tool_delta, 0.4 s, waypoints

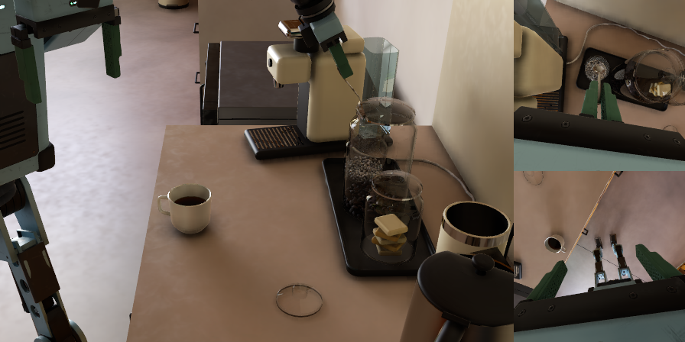R -230 341 809, 0 100 0, -68 0 -73, 110. L 174 464 1173, 46 89 6, 11 1 -99, 7. Camera 707, 1 51 86, 100 -2 0

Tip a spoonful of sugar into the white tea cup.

R500500500500500500500 L499500504500500500493
